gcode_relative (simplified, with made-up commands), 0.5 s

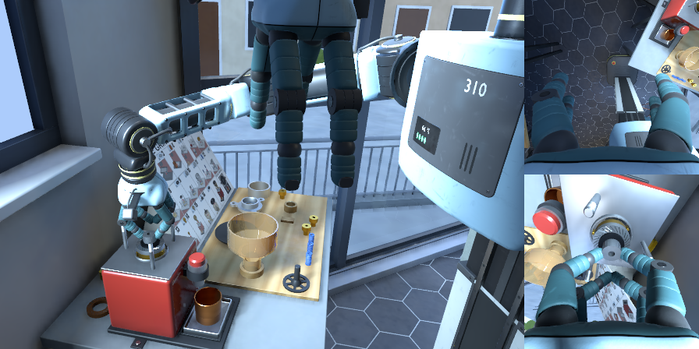R 557 -222 198, -4 -25 -97, 99 -15 0, 17, tips 19 -16 130, 19 16 131, -19 5 126, -19 -5 126. L 382 151 506, 0 0 -100, 0 -100 0, 112, tips 19 66 131, 19 -66 131, -19 -66 131, -19 66 131. Base. Camera 460 435 605, -17 -89 -42, -99 17 3

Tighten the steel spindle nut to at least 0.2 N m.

T1 G91 G1 X-10.8 Y13.6 Z0.0 A-0.3 B-0.2 C-60.2 S1.9
T1 M100 (thumb) -0.1 -1.4 0.5
T1 M100 (index) 0.0 2.8 3.0
T1 M100 (middle) 0.0 2.1 1.8
T1 M100 (ring) 0.0 -2.1 2.2
T2 G91 G1 X-0.3 Y0.3 Z0.1
